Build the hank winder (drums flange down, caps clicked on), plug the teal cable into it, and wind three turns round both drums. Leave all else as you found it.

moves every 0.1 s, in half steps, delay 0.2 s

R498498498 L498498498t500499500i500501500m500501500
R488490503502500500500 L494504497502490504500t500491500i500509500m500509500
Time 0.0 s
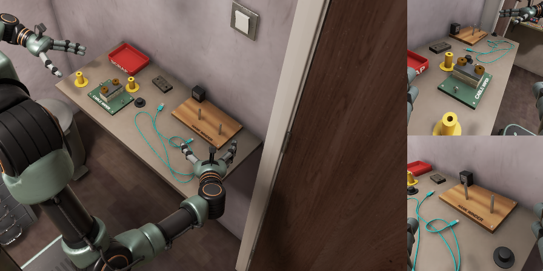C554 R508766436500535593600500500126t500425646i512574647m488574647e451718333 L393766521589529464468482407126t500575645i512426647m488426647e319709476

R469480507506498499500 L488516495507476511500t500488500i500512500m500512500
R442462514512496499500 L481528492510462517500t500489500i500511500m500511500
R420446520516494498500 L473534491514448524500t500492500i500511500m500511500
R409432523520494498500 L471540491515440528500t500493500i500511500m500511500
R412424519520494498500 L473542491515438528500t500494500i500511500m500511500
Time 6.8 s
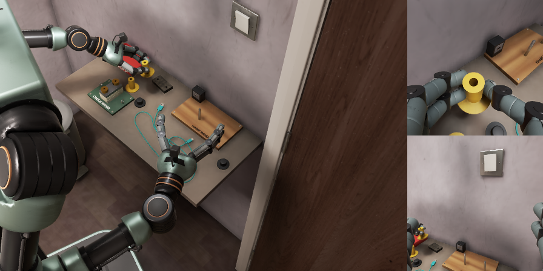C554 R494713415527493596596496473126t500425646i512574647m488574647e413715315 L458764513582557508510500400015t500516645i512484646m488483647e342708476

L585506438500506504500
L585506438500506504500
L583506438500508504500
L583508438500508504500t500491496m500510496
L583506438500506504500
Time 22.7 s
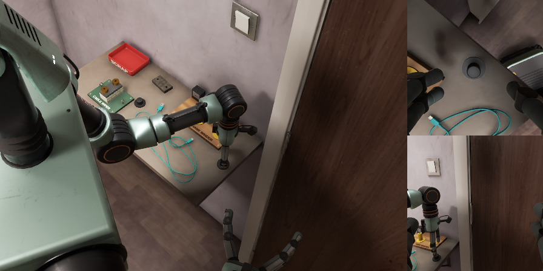C554 R532713349538493592592496461126t500425646i512574647m488574647e438715260 L520778440500600500489500401072t500545645i512456646m488456646e447719409

L498526500t500488500i500512500m500512500
L498540500t500488500i500512500m500512500
L498546500t500488500i500512500m500512500
L498544500t500488500i500512500m500512500
L498534500t500488500i500512500m500512500
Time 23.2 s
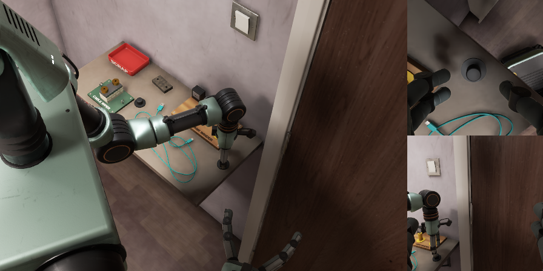C554 R532713349538493592592496461126t500425646i512574647m488574647e439715260 L520784440500600500489500401049t500533645i512467646m488467646e447719409

L498520500t500488500i500512500m500512500
L498508500t500488500i500512500m500512500
Lt500497499i500502499m500502499
Lt500490496i500508497m500508497
Lt500481491i500515494m500513495
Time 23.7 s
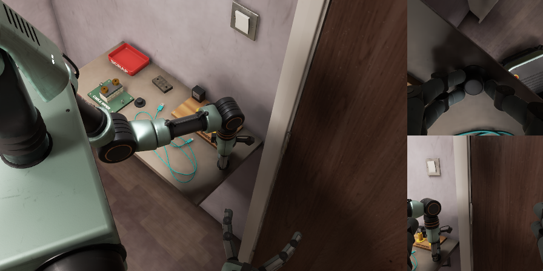C554 R532713349538493592592496461126t500425646i512574647m488574647e439715260 L520791440500600500489500401015t500516646i512484647m488484647e448718409

L498486500t500476488i500520492m500518493
L498464502t500482491i500515494m500514494
L499438506500502500500t500485493i500513495m500512495
L499414514500508500500
L497410530500514500500
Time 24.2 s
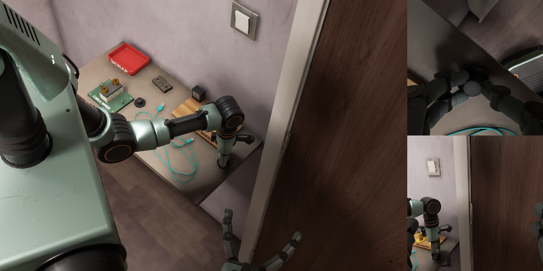C554 R532713349538493592592496461126t500425646i512574647m488574647e439715260 L520786440500600500489500401011t500514644i512485646m488486646e447719410

L493422552500518500500t500482492i500515494m500514494
L490446575500518500500t500480490i500517493m500516493
L490476593500518500500t500485493i500513495m500513495
L490500592500514500500m500512495
L492512578500512500500
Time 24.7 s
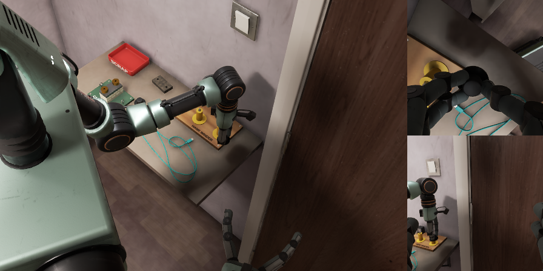C554 R532713349538493592592496461126t500425646i512574647m488574647e439715260 L519768453500600500476500403011t500514644i512485646m488486645e446715422

L493512548500508500500
L496506522
hold
L498498498
hold
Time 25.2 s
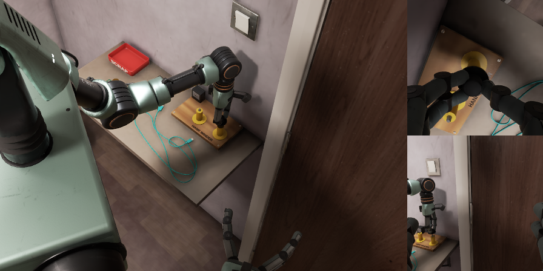C554 R532713349538493592592496461126t500425646i512574647m488574647e439715260 L517771467500600500468500405011t500514644i512485646m488486646e447712429

L498504498
L498512496
L498518496
L500518496
L500516498500502500500
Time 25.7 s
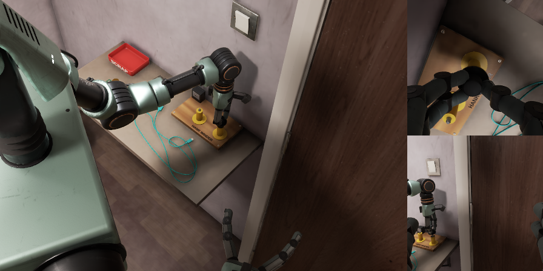C554 R532713349538493592592496461126t500425646i512574647m488574647e439715260 L517773467500600500469500405011t500514644i512485646m488486646e447712429

L498516498
L498512498
L498506498t500484493i500514495m500514495
Lt500481491i500516494m500515494
Lt500479490i500518493m500517493
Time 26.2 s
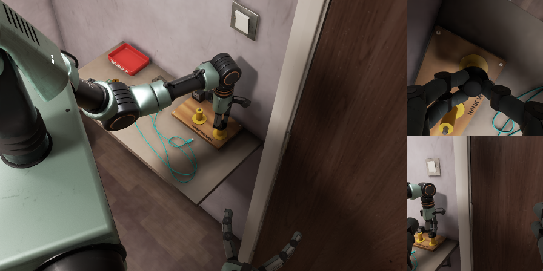C554 R532713349538493592592496461126t500425646i512574647m488574647e439715260 L518776467500600500468500405011t500514644i512485646m488486645e448712428

Lt500478488m500518492
L498510498
L498518498t500478489
L498526498
L498534498
L498538500
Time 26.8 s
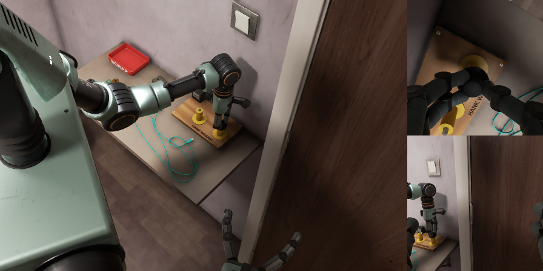C554 R532712348538493592592496461126t500425646i512574647m488574647e439715260 L518776467500600501468501405010t500513644i512486645m488486645e449712428

hold
L498536500
hold
hold
L498526498
